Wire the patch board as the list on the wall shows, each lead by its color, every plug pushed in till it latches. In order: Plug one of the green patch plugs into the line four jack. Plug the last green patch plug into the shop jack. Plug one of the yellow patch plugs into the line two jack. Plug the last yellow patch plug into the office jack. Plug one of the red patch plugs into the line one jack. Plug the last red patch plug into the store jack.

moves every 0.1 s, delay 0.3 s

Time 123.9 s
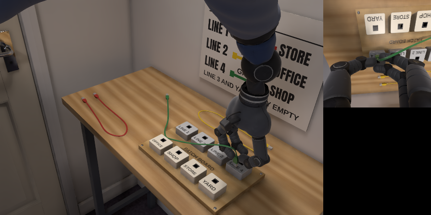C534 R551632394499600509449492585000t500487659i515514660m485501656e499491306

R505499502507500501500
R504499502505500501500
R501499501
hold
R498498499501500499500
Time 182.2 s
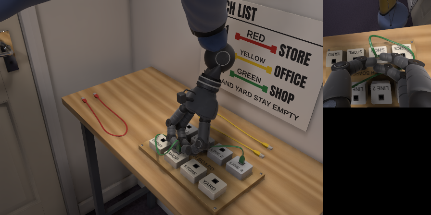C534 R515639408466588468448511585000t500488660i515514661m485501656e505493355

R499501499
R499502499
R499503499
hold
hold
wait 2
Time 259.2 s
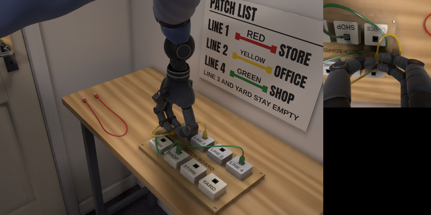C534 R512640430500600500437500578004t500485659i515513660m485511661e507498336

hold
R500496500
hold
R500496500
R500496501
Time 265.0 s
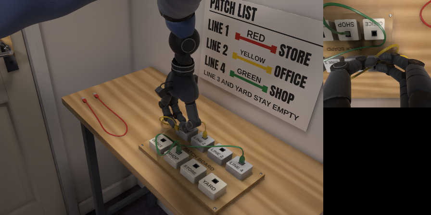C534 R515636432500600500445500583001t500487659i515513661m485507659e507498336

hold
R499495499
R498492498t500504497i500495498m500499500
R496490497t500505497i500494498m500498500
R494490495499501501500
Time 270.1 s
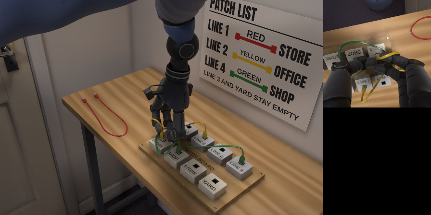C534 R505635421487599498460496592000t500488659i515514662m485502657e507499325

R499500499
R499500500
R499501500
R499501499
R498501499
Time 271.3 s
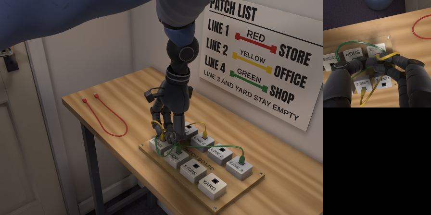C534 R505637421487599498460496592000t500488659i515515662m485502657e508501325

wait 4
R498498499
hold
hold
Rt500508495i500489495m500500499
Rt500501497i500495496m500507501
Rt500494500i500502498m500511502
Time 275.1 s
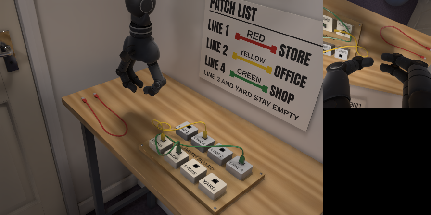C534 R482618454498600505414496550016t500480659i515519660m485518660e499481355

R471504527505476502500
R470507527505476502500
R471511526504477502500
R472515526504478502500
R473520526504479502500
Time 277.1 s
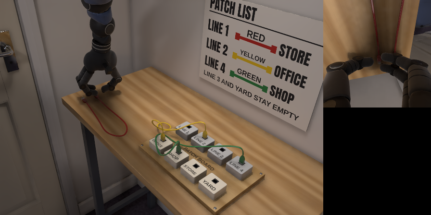C534 R443645493483598511411490456016t500480659i515519660m485518660e487487404

R495501501
R495502500
R496502501
R497501501
R498501501
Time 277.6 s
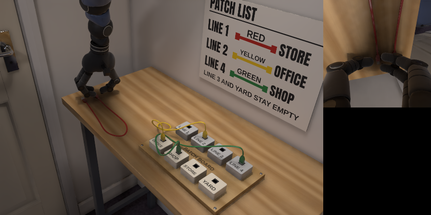C534 R441646494483598511411490457016t500480659i515519660m485518660e486488406

R498502501
R498502501
R498502500
R498501500
R498500500
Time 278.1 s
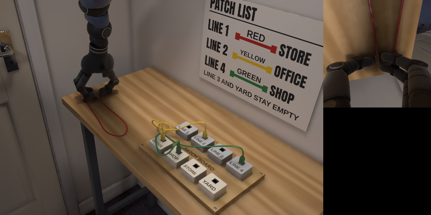C534 R440648495483598511411490456016t500480659i515519660m485518660e485489408

R498500501
R498501501
R498501500
R499498499
hold
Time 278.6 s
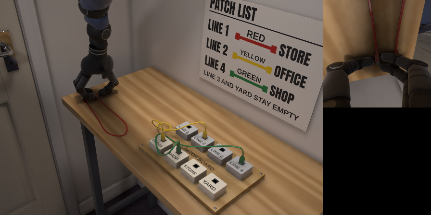C534 R440650495483598511411490456016t500480659i515519660m485518660e485490409

hold
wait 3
R499499498500500499500t500504500i500496500m500496500
R499500497501500498500t500505500i500495500m500495500
Ri500495500m500495500
R499499499t500504500i500495500m500495500
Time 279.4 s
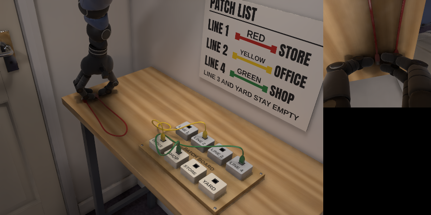C534 R440650495484598511411490456015t500481659i515518660m485518660e485490409

Rt500504500i500496501m500495500
Rt500499500i500496501m500498500
Rt500501498i500499499m500498498
R499499499t500504497i500497498m500497497
Rt500507496i500496497m500496497
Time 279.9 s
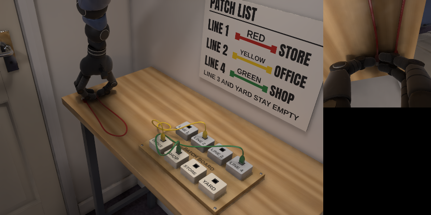C534 R440649495485598512410492456005t500485659i515513660m485512661e485490409

hold
Ri500495498m500495498
R499497499
hold
R499497500i500494497
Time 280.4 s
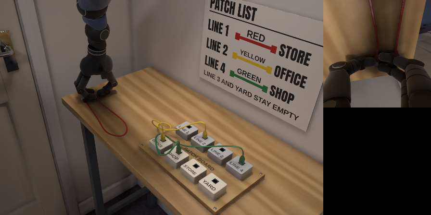C534 R440650495485598512410492456005t500485658i515513660m485512660e485490409

R498496500
R498495500
R499495499
R499494499
R499492499
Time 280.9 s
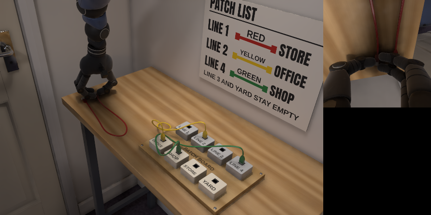C534 R440648495485598512410492456005t500485659i515513660m485511660e485489409

R499491499
R499490500
R499489500
hold
R499497499
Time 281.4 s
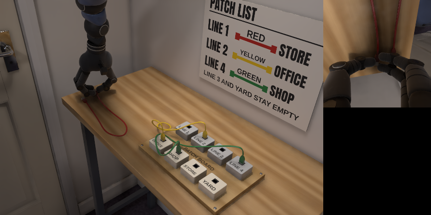C534 R440645495485598512410492456005t500485659i515513660m485511660e485487407

hold
hold
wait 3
R503493497
R509487494500501500500
R513482491500507500500
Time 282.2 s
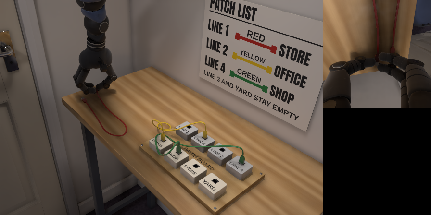C534 R440643495485598512410492456005t500485659i515513660m485511660e485486406

R515480489499514499500
R516480488499520499500t500506497i500494496m500496498
R517481488498523498500
R519483488498524498500
R519486488498524499500
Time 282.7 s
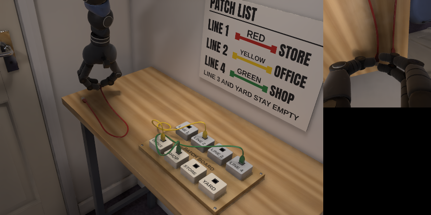C534 R447636491487598514405492470005t500485659i515513660m485511660e489483395

R518490488498524499500
R518492488498525499500
R517493488498525499500
R517493489498525499500
R517494489498525499500
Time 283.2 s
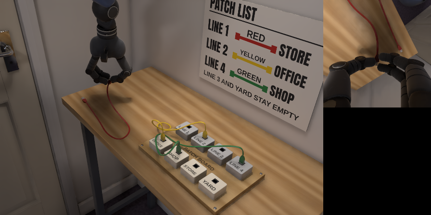C534 R458629484495599514402493517004t500485659i515513660m485511660e493482384

R517496489498525499500
R516496489498525499500
R516496490498525500500
R516497489498525500500
R516498489498525500500
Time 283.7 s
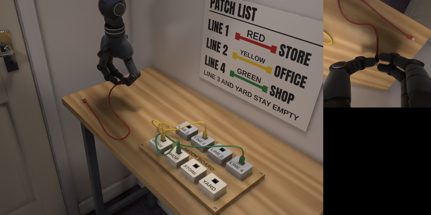C534 R468626478502599512421494561004t500485659i515513660m485511660e495483379

R516498489499525500500
R517498489499525500500
R517498489499525501500
R516498489498525501500
R516498488498525501500
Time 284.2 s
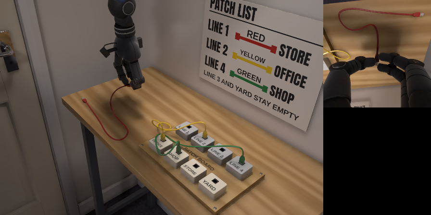C534 R478626472505600507459496591004t500485659i515513660m485511660e499486373

R516499489499525501500
R517500488499525501500
R517500487499524501500
R518500487499524500500
R518502486500524501500
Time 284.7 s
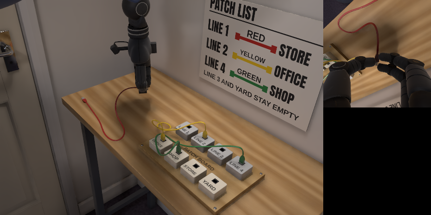C534 R488626466504600502507497600004t500485659i515513660m485511660e502491367

R518503485500524501500
R519505484499524501500
R518507484499522501500
R517509483500521501500
R517511481500519500500
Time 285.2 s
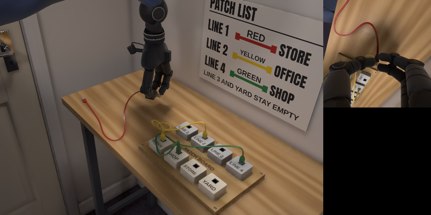C534 R499627459502600500551499586004t500485659i515513660m485511660e507499357

R517512481500515500500
R514511484500509500500
R511509486
R508506489
R505504492
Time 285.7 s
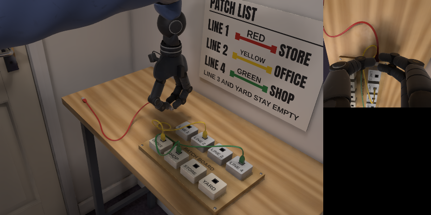C534 R509634450499600500577500563004t500485659i515513660m485511660e512510346

R502502496
R500499499
Rt500505498i500493496
hold
hold
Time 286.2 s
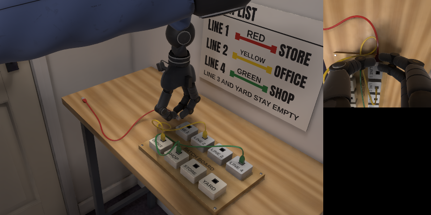C534 R513637446500600500578500562004t500485659i515513660m485511660e512513343

hold
hold
hold
hold
hold
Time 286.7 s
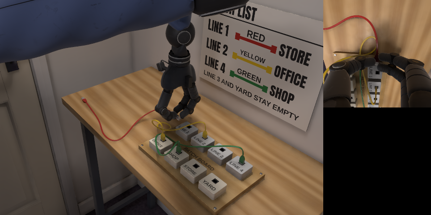C534 R513637446500600500578500562004t500485660i515512659m485511660e512513343

hold
hold
Rt500506496i500495497m500498499
hold
hold
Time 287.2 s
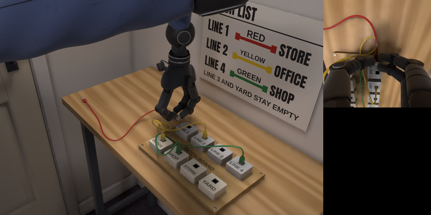C534 R513637446500600500578500562004t500485660i515511659m485510660e512513343

hold
hold
hold
R499499498
R500500498
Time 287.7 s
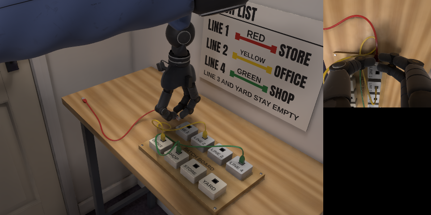C534 R513637446500600500578500562004t500485660i515512659m485510660e512513343

R501501498
R501501498
R501501498
R501501498
R500501498
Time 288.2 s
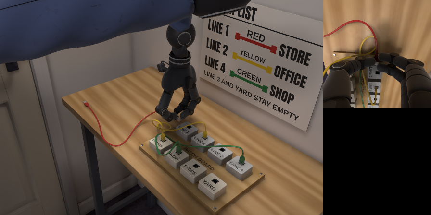C534 R513638445500600500578500562004t500485660i515512659m485510660e513514343

R499501499
R499500499
R499500499
R499500499t500507495i500495498m500498500
R499500499
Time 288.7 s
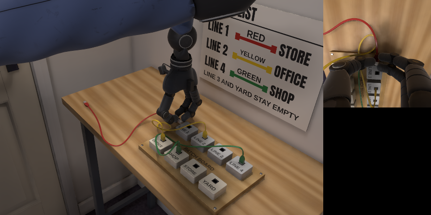C534 R514639445500600500578500562004t500485660i515512659m485510660e513514343

R499500499
R499498499
hold
hold
hold
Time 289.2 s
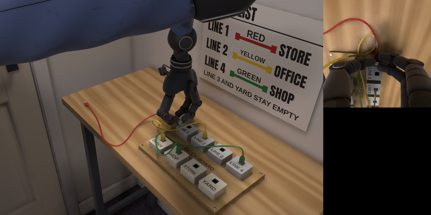C534 R514640445500600500578500562004t500485659i515512660m485511660e513514343

hold
hold
hold
R499499498
hold
R500499497
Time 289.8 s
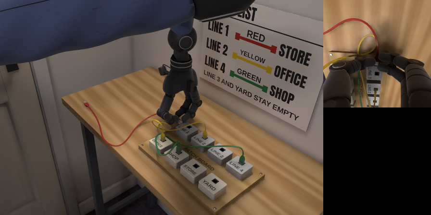C534 R514640445500600500578500562004t500485659i515512660m485511661e513514343

hold
R499498499
R499498499
hold
R500497498
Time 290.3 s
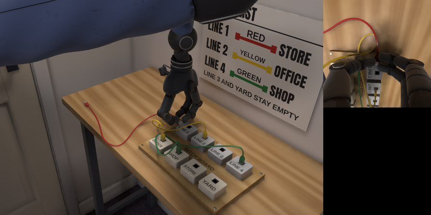C534 R514640444500600500578500562004t500485659i515512660m485511661e513515343

hold
R500497498
R500497498
R500496498
hold
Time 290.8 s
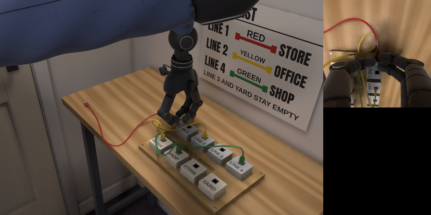C534 R515639444500600500578500562004t500485659i515512660m485511661e513515342

R500497497
R500496497
R500495497
R500495497
R501495497t500506497i500492496m500496497
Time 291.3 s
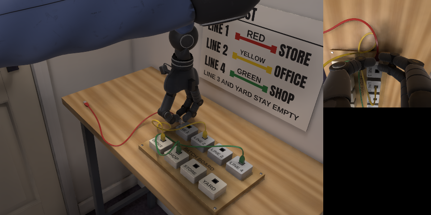C534 R515638444500600500578500562004t500485659i515512660m485511661e513515341

R501496496
R501496496
R501496497
R500496498
R499497498
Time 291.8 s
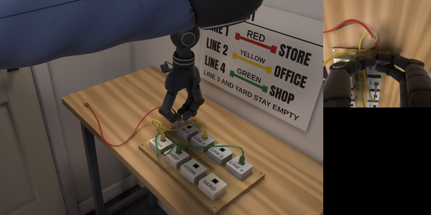C534 R516636442500600500578500562001t500486659i515513660m485506658e513516339

R499498498
hold
hold
hold
hold
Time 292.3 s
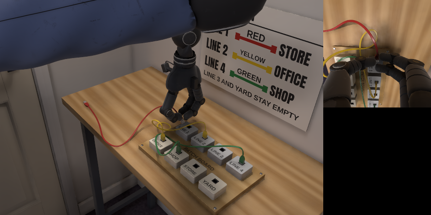C534 R516636442500600500578500562001t500486659i515513660m485506657e513516338

hold
hold
hold
hold
hold
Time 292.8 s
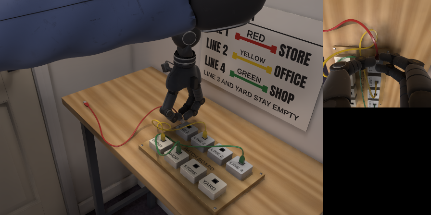C534 R516636442500600500578500562001t500486659i515513660m485506657e513516338

hold
hold
hold
hold
hold
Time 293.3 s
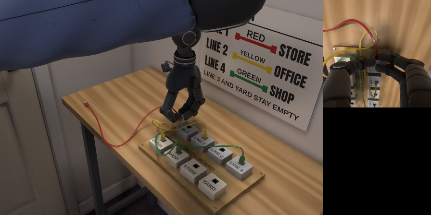C534 R516636442500600500578500562001t500486659i515513660m485506657e513516338

hold
hold
hold
hold
hold
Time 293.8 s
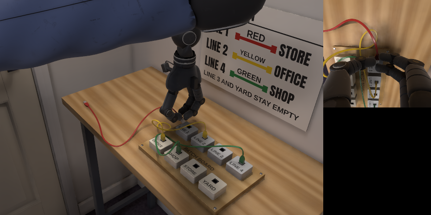C534 R516636442500600500578500562001t500486659i515513660m485506657e513516338

hold
hold
Rt500505498i500491495
hold
hold
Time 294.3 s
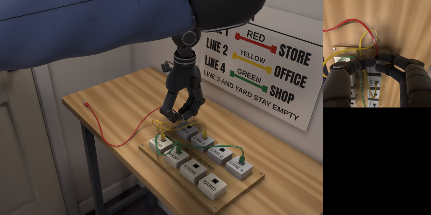C534 R516636442500600500578500562001t500486659i515513660m485506657e513516338

hold
hold
hold
hold
hold
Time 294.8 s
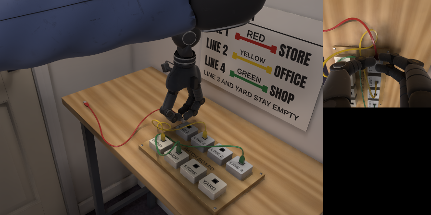C534 R516636442500600500578500562001t500485660i515512659m485506657e513516338

hold
Rt500507495i500493496
hold
hold
hold
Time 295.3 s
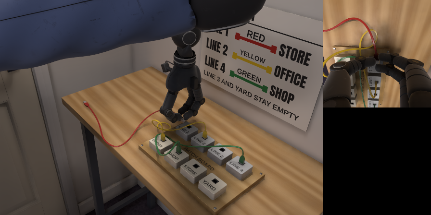C534 R516636442500600500578500562001t500485660i515512659m485506657e513516338

hold
hold
Ri500494497
hold
hold
